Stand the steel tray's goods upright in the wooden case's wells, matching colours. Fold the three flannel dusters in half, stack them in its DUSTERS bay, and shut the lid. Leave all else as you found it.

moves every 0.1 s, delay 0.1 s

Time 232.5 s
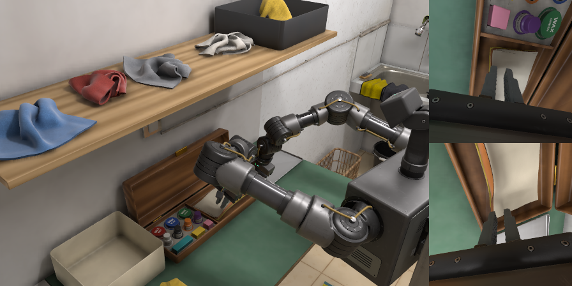C531 R536747585476595521428468562013e610660579 L504747548476595521429468562014e499655483

hold
hold
R504498502499500500500 L501500501500500500493
R508496505499500499500 L501500503
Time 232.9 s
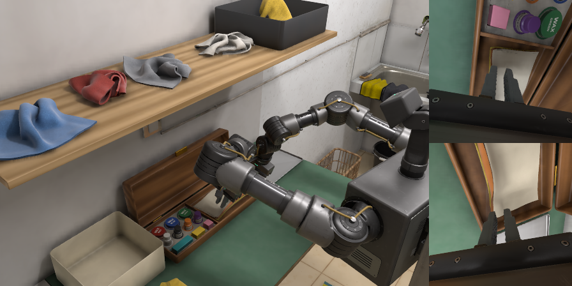C531 R536747585476595521428469562013e610660579 L504747548477595520428469563014e499655483

R513493509498500498500 L502500506499500499500
R517491511498500498500 L503500508
R522488514498500497500 L503500510499500499500
R527486515497500496500e521484515 L504500511499500499500
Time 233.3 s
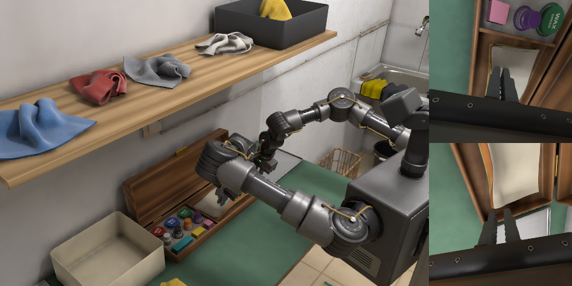C531 R542744589479596518428472563013e616657584 L504747551478596519428470563004e500656486

R532484516497500496500e525482517 L504499513499500498500
R537484516497500496540e530484520 L505499515498500498500
R541487514496500496540e532486520 L506500517498500498500
R542489511495500495540 L506500518498500498500
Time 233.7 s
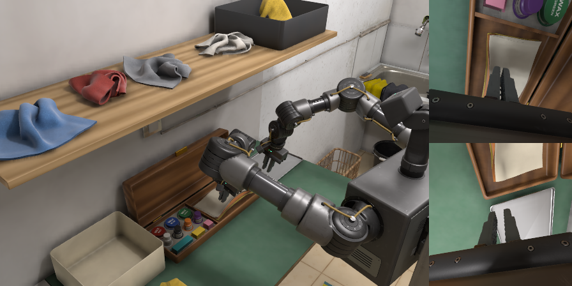C531 R554738595483598515426478564013e624651590 L506747555480596517427474563004e503656490

R543489508496500495540 L506501517498500497500
R544490506496500496528 L506501516498500497500
R544491505496500496500 L507502515498500498500
R544491506496501495500 L509503514498500498500
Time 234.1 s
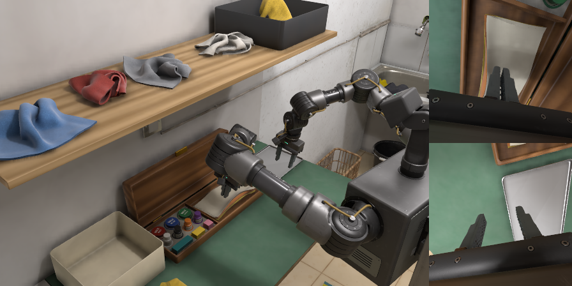C531 R575733599490599508425487565060e642646600 L509747564484598514426479564004e509658499

R542491506497501496500 L509504512
R539492505497500496500e531490508 L508505510499500498500
R535493504497500496500 L508504508499500498500
R531493504497500497500 L507503507499500499500
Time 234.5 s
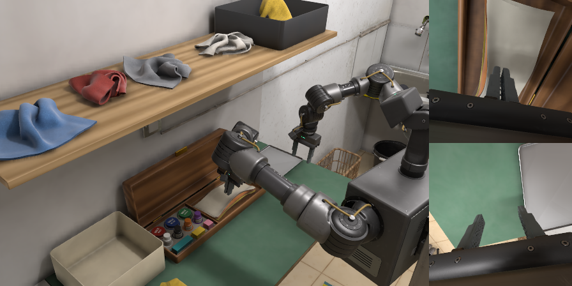C531 R593729602496600504425494566060e656642604 L512749569487599511426483565004e513660505

R526495503497500497500 L506503506499500499500
R520496503e514492499 L505503505499500499500
R515497502499500498500e510489497 L503503504499500499500
R510497501e507491497 L502502502
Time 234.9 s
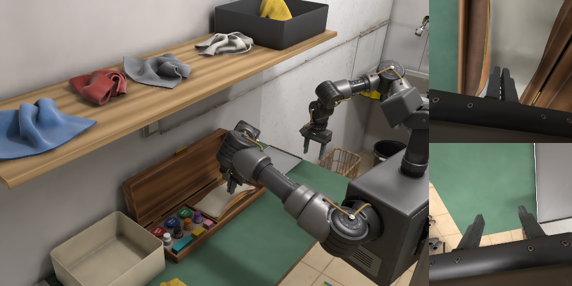C531 R603727603499600501425499566060e663639605 L515751571489599510425485565004e515661508

R505498500e503495498 L501500501
hold
hold
R500500500 L500500500
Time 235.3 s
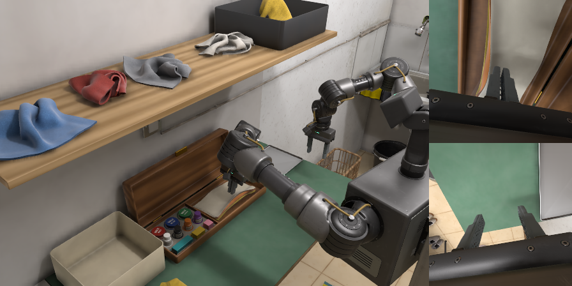C531 R605726603500600500425500566060e664638604 L515751572489599509425486565004e516661508

hold
L501502499
L503503498
L503504497
L503504497
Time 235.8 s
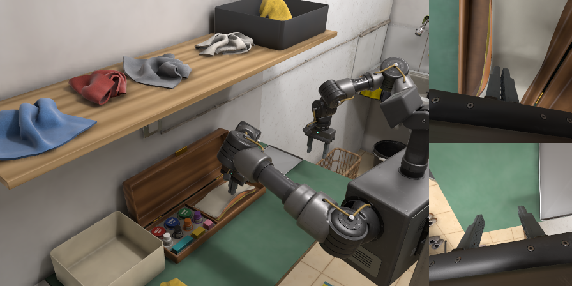C531 R605726603500600500425500566060e664638604 L516752571489599509425486565004e515662508

L503504497
L503504497
L503504497
L503504497
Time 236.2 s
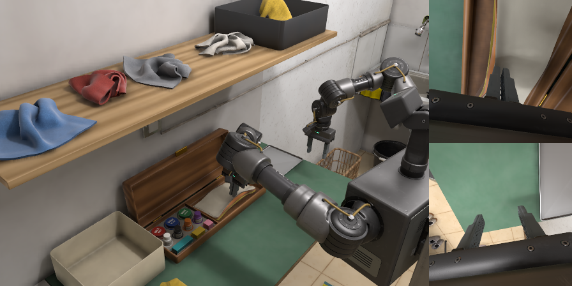C531 R605726603500600500425500566060e664638604 L517754570489599509425486565004e514663508

L504504497
L504504497
L503503497
L503504497
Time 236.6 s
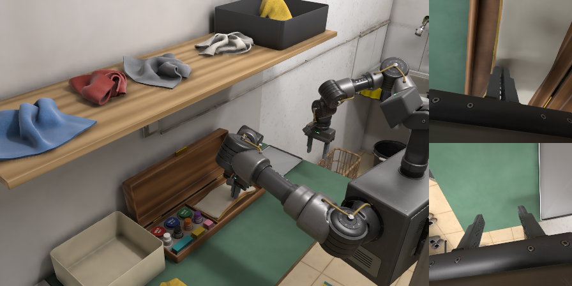C531 R605727603500600500425500566060e664638604 L519755569489599509425485565004e514664507

L503504497
L503504497500500500497
L502504498
L501505499
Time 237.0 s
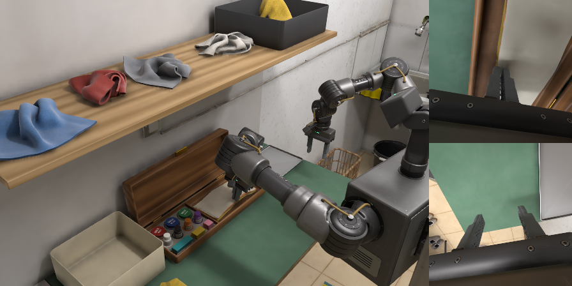C531 R605726603500600500425500566060e664638604 L520757568489599509425486565004e513664507

L501505499500500500505
L500505499
hold
L499502500
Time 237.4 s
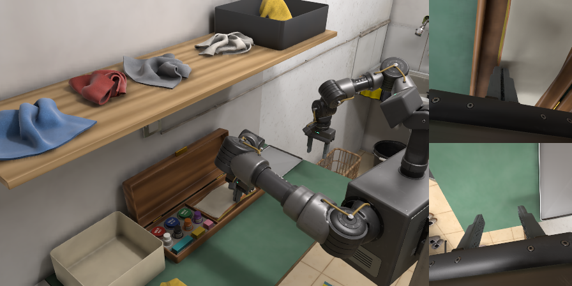C531 R605726603500600500425499566060e664638604 L520759568489599509425485565004e513666507

hold
hold
hold
hold
L500495500e502492500
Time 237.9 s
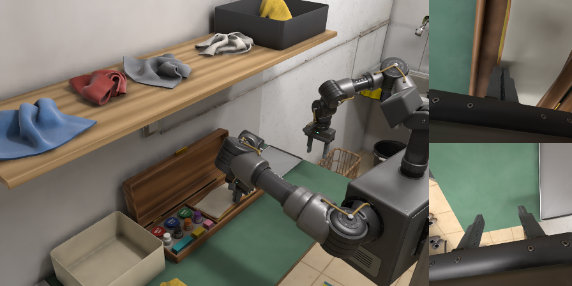C531 R605726603500600500425500566060e664638604 L520759568489599509425486565004e513666507

L500490500e502491500
L501482500e501488498
L500478499500500500540
L497477499501498500540
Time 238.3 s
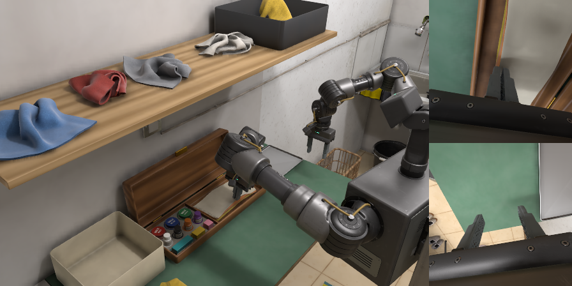C531 R605726604500600500425500566060e664638604 L520754568489599509425485565004e514663507

L494479498502496500540
L493483498503493500540
L492485498504491501540
L490484498505489502536
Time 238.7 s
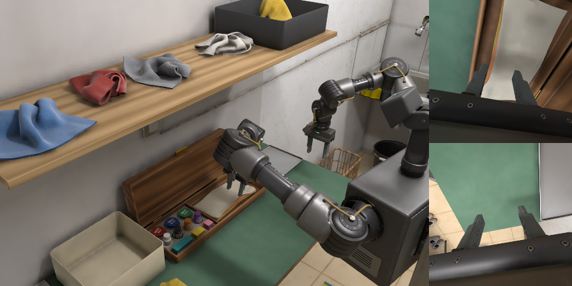C531 R605727603500600500425500566060e664638604 L517745567487598513420482557059e512656502

L488481497506487502500
L486480496506486501500
L485479496506486501500
L485478497507486502500
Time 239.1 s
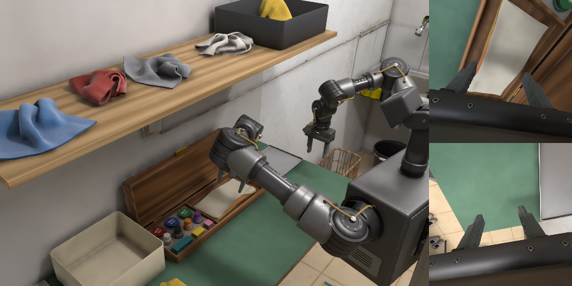C531 R605726603500600500425500566060e664638604 L511736565482597518411476538080e508652497

L485478497507487502500
L485479497506486502500e499484489
L484479498506486502500e503480491
L484479499506486501500e502484491
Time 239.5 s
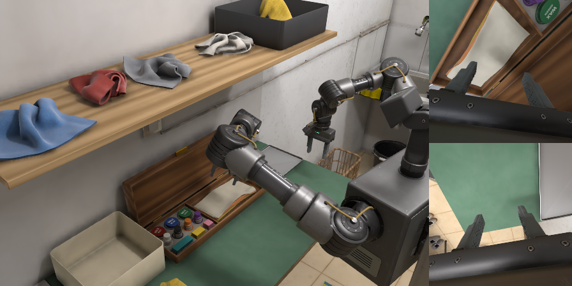C531 R605726603500600500425500566060e664638604 L505727564475594523406471516080e508646492

L484480500507486500500e499489490
L484482501507486499500e497494491
L485483501507487499500
L485483502507487498500
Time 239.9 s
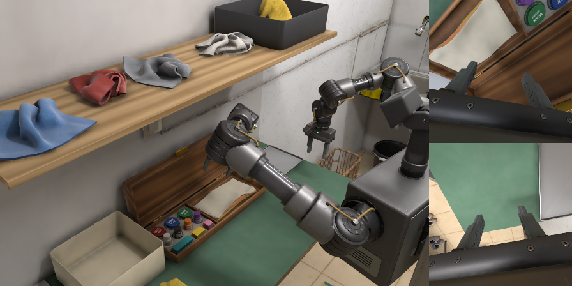C531 R605726603500600500425500566060e664638604 L498719564470592527405471493080e507643488

L485483503508487498500
L485483503508486498500
L484484503507486498500
L483483503507486498500
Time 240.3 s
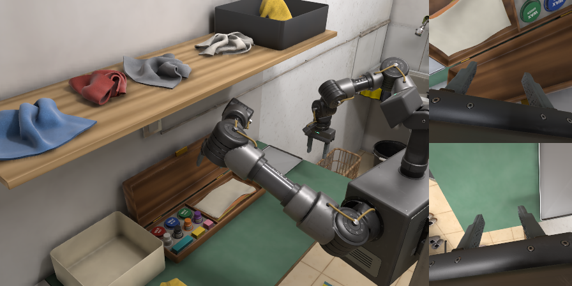C531 R605726603500600500425500566060e664638604 L491712566467589531407476471080e506641485

L484483504508487498500
L484483504508487498500
L483484504507487498500e503492497
L484485503507488498500e505489498
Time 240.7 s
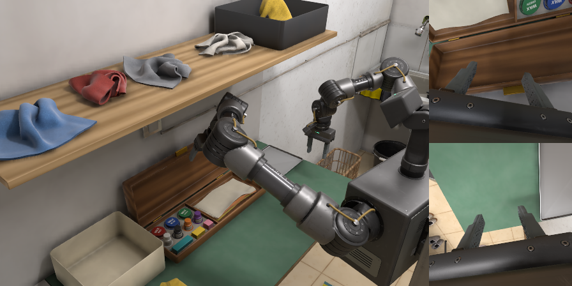C531 R605726603500600500425500566060e664638604 L484705567464587534414484451080e506640484

L487486503506489498500e504492499
L489488503506490499500e502496500
L490491502505491499500
L492493502504492499500
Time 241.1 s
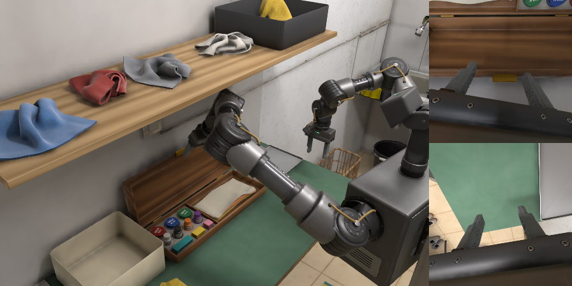C531 R605726603500600500425499566060e664638604 L480700568461585535422490439080e507637483

L494495502504493499500
L492495504504494499500
L489495506503494498500
L487497509502494498500
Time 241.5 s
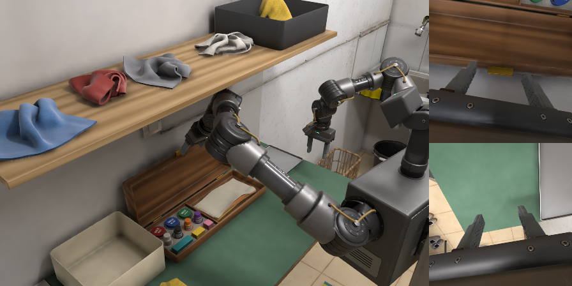C531 R605726603500600500425499566060e664638604 L475698570459584536429496430080e508638485

L487500510502495498500
L489501509503496498500
L493501506502497499500
L496501503501498500500
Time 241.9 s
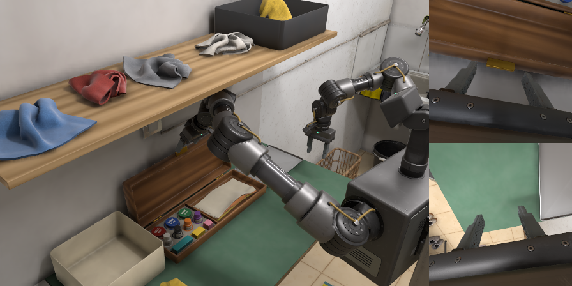C531 R605727604500600500425500566060e664638604 L471698574459584536434500425080e509640489

hold
hold
hold
L499502501
L497505502
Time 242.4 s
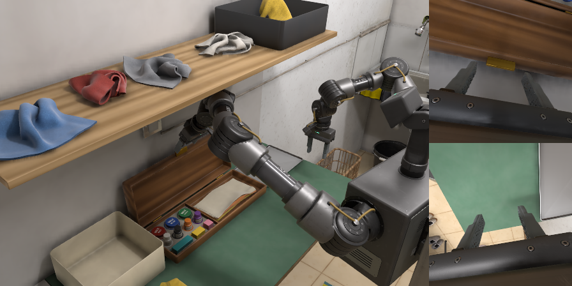C531 R605726603500600500425500566060e664638604 L470698574459584536434500425080e509640489

L495510504
L494512505
L494512505
L494511505
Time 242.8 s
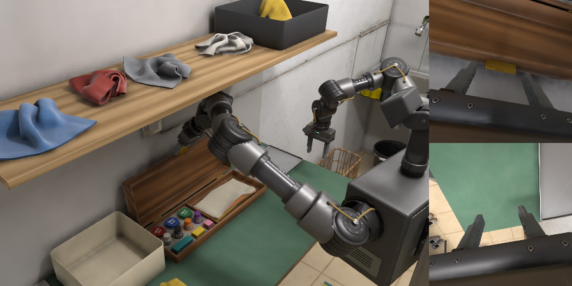C531 R605727603500600500425500566060e664638604 L468702576459584536434500425080e509644492

L495509505
L497507503
hold
L499500500
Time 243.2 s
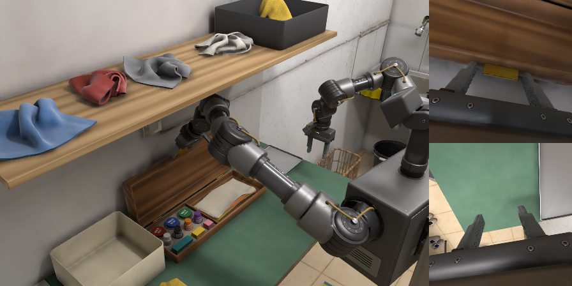C531 R605727603500600500425500566060e664638604 L466706577459584536434500425080e509646493

hold
L500500500500500500474
hold
hold
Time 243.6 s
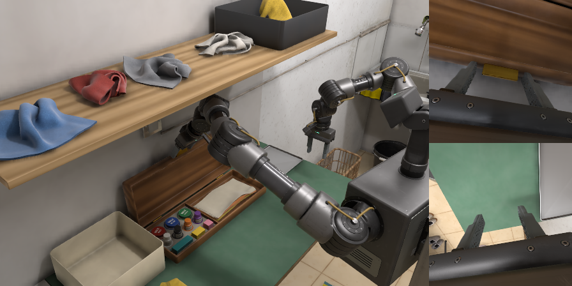C531 R605726603500600500425500566060e664638604 L466706577459584536434500425074e509646493

hold
hold
hold
L501499500500500500493
L501499500500500500504
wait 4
L503498497
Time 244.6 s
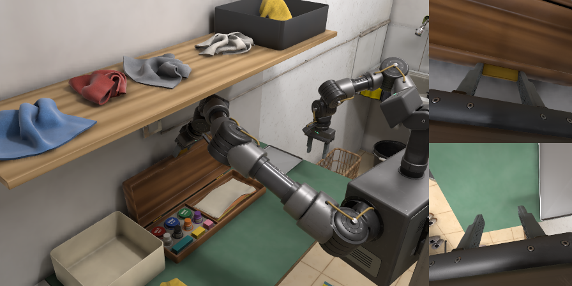C531 R605726603500600500425500566060e664638604 L466706577459584536434500425060e509646493

L506497495501500500500
L510497492
L512497490501501500500
L514497488501501501500
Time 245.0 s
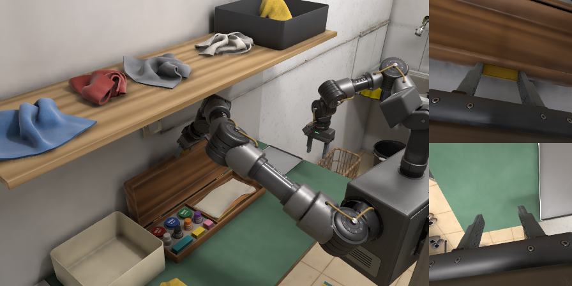C531 R605727603500600500425500566060e664638604 L469705575458583537434500425060e507644489

L514497488501500501500
L515498487501500501500
L517499486501500501500
L518500484501500501500
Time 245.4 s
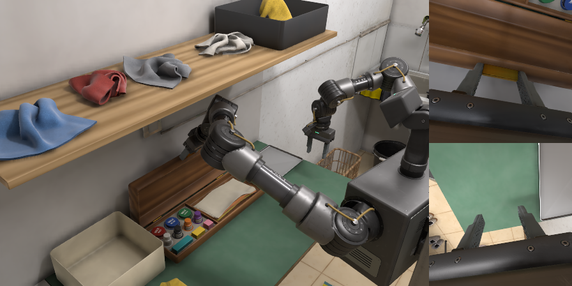C531 R605727604500600500425500566060e664638604 L475705569455581539434500425060e504643482

L518501484
L518502484501500501500e497494488
L518503484
L518504484501500501500
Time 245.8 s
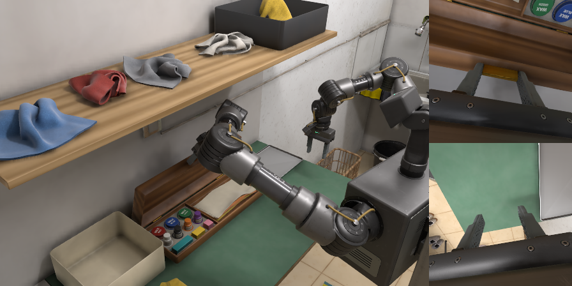C531 R605727604500600500425500566060e664638604 L482706563454579540434500425060e502641477

L517505485501500501500
L516506486501500501500
L516506486501500501500e501494494
L515507487501500501500e504489496
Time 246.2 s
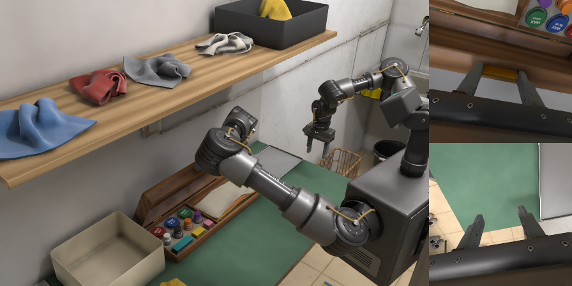C531 R605727604500600500425500566060e664638604 L489709557452577542434500425060e501640474

L514507488501500501500e503492497
L512507490501500501500e500498498
L511507491
L509506492
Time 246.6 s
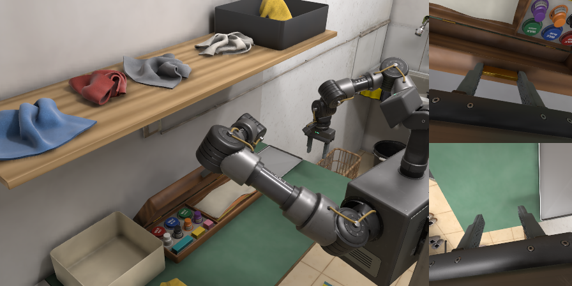C531 R605727603500600500425500566060e664638604 L494712553451575543434500425060e502638473

L507504494500500500500
L504502497
hold
L501500499500500500500
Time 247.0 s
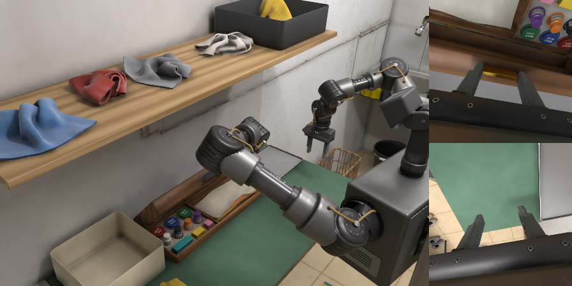C531 R605726603500600500425500566060e664638604 L496714551450575544434500425060e502639473

hold
hold
L503501498
L505503496
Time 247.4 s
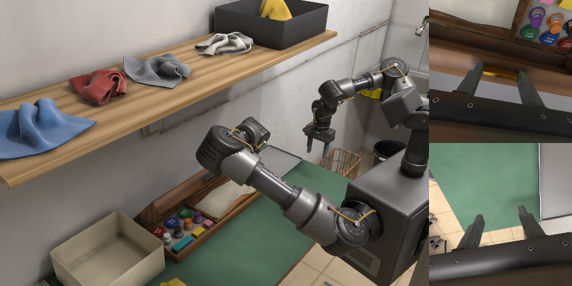C531 R605727603500600500425500566060e664638604 L496714551450575544434500425060e502639473

L507505495501500500500
L507506494501500501500
L509508493
L509510492501500501500
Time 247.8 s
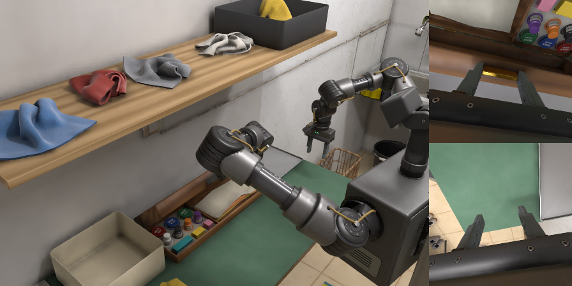C531 R605727603500600500425500566060e664638604 L499717548449574545434500425060e502639474

L510511492e505496506
L510512492501500501500e509491509
L510513492e507495510
L510515491501500501500e505502512
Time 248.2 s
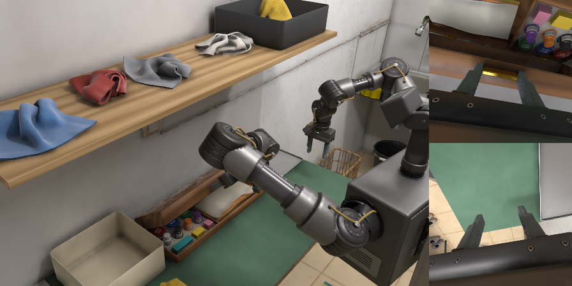C531 R605726603500600500425499566060e664638604 L503722545448572546434500425060e504638478

L510516491501500501500
L510517492501500501500
L509517493501500501500
L508518493501500501500
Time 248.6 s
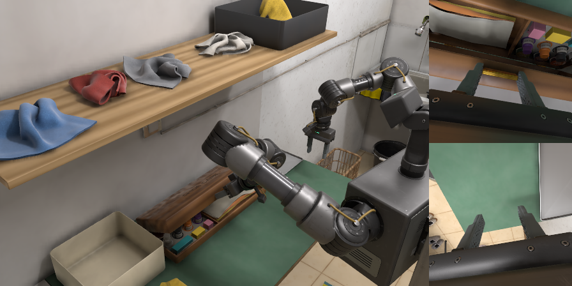C531 R605726603500600500425500566060e664638604 L507730542446570547434500425060e506641485

L508518494501500501500e510504520
L507518495501500501500e515500523
L506516496501500501500e513504521
L505517496501500501500e510510520
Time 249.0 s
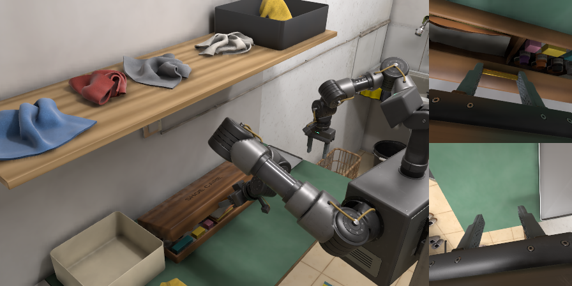C531 R605726603500600500425499566060e664638604 L510737539445568549434500425060e511643494

L505516496501500501500
L504515497501500501500
L503514498
L503512499501500501500e509507515
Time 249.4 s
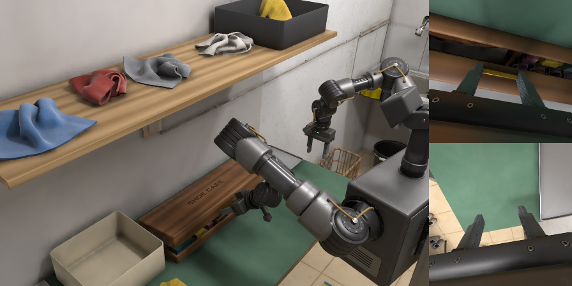C531 R605726603500600500425499566060e664638604 L511744538444566549434500425060e514649502

L502510499e513502515
L501508499e512501511
L501503500
hold
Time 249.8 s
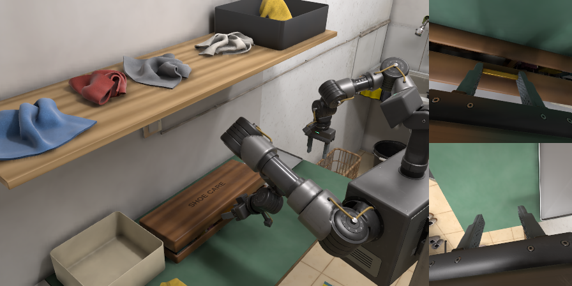C531 R605727603500600500425500566060e664638604 L512747537443565550434500425060e519650507

hold
L500500500
L500502500
L501504500
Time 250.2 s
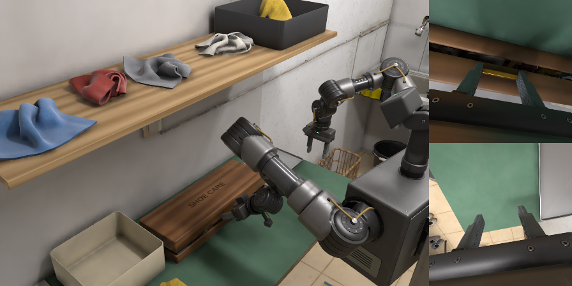C531 R605726603500600500425499566060e664638604 L512748537443565550434500425060e519650507

L501504500500500500500
L501504500
L501504500500500500500
L500503500
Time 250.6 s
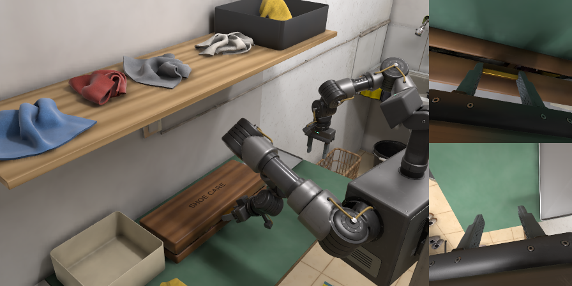C531 R605726603500600500425499566060e664638604 L512749537443565550434500425060e520652509

L500503500500500500500
L500503500
R500500500 L500503500
L500503500500500500500
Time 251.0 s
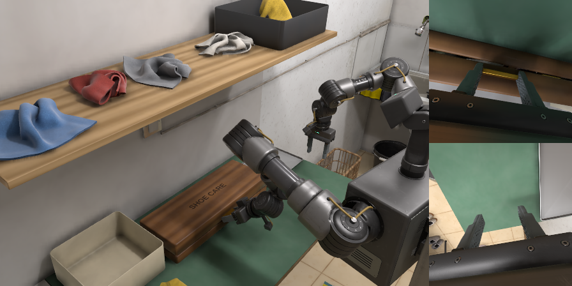C531 R605726603500600500425499566060e664638604 L512750537443564550434500425060e520653510

L500503500
L500503500
L500503500500500500500
L500503500
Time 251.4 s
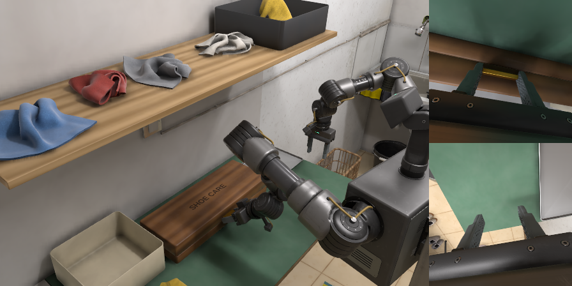C531 R605726603500600500425499566060e664638604 L512751537442564551434500425060e521655511

L500504500
L500500500
hold
hold
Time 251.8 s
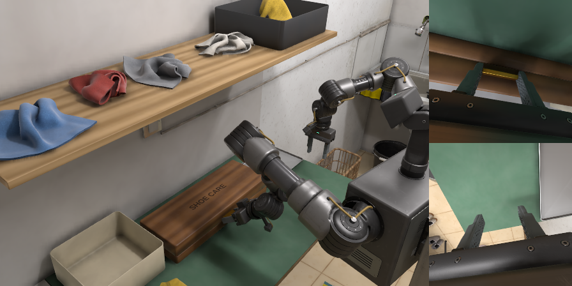C531 R605727603500600500425500566060e664638604 L512751537442564551434500425060e521655511

hold
hold
hold
R500500500500500500540 L500500501500500500515
R500500500500500500540
